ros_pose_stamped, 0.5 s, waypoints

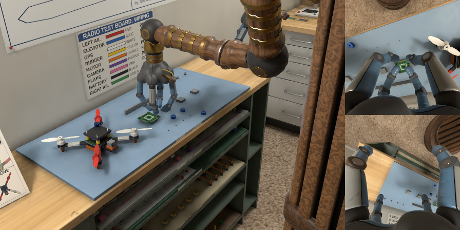R 602 -353 1061, 0 0 -100, 0 100 0, 195, tips 0 -110 179, 109 0 179, 0 109 179, -109 0 179. L 597 133 956, 0 0 -100, -72 69 0, 31, tips 0 25 179, 25 0 179, 0 -26 179, -26 0 179. Base. Camera -449 736 1598, 73 -47 -49, -55 -83 -3
right_pose: {position: {x: 0.6019, y: -0.3535, z: 1.0606}, orientation: {x: 0.000, y: -1.000, z: -0.001, w: 0.001}}
right_gripper: {position: 0.1954}
right_thumb: {thumb_x: 0.0000, thumb_y: -0.1096, thumb_z: 0.1789}
right_index: {index_x: 0.1094, index_y: 0.0000, index_z: 0.1790}
right_middle: {middle_x: 0.0000, middle_y: 0.1094, middle_z: 0.1790}
right_ring: {ring_x: -0.1094, ring_y: 0.0000, ring_z: 0.1790}
left_pose: {position: {x: 0.5969, y: 0.1327, z: 0.9558}, orientation: {x: 0.392, y: -0.920, z: -0.002, w: 0.000}}
left_gripper: {position: 0.0312}
left_thumb: {thumb_x: 0.0000, thumb_y: 0.0251, thumb_z: 0.1788}
left_index: {index_x: 0.0252, index_y: -0.0003, index_z: 0.1787}
left_middle: {middle_x: 0.0000, middle_y: -0.0257, middle_z: 0.1790}
left_ring: {ring_x: -0.0256, ring_y: -0.0003, ring_z: 0.1787}
base: {forward: 0.0000, left: 0.0000, turn_left: 0.000}

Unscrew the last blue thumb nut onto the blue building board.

right_pose: {position: {x: 0.6021, y: -0.3533, z: 1.0607}, orientation: {x: 0.000, y: -1.000, z: 0.000, w: 0.001}}
left_pose: {position: {x: 0.6135, y: 0.2328, z: 0.9689}, orientation: {x: -0.048, y: -0.999, z: 0.003, w: -0.001}}
left_gripper: {position: 0.0315}
left_thumb: {thumb_x: 0.0000, thumb_y: 0.0250, thumb_z: 0.1781}
left_index: {index_x: 0.0255, index_y: -0.0004, index_z: 0.1788}
left_middle: {middle_x: 0.0000, middle_y: -0.0256, middle_z: 0.1790}
left_ring: {ring_x: -0.0251, ring_y: -0.0003, ring_z: 0.1787}
base: {forward: -0.0001, left: 0.0001, turn_left: 0.000}
